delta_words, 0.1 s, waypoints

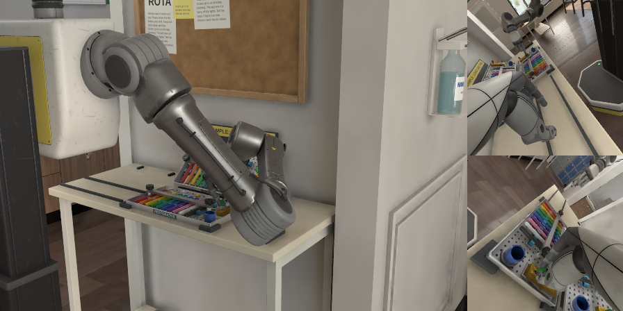R -38 496 1405, 16 96 21, -80 0 60, 1, tips 16 37 135, 17 61 136, 7 48 70, -11 45 62. L -509 429 1702, 0 100 0, -81 0 59, 26, tips 14 -21 134, 16 -80 136, 7 -47 81, -11 -43 71. Camera 545, 0 25 97, 100 1 0

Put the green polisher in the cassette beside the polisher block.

R down 5 away 1 tipaway 0 close 1t501508498i501494497m500500500r500500500 L right 1 close 1t500500500i499500500m500500500r500500500
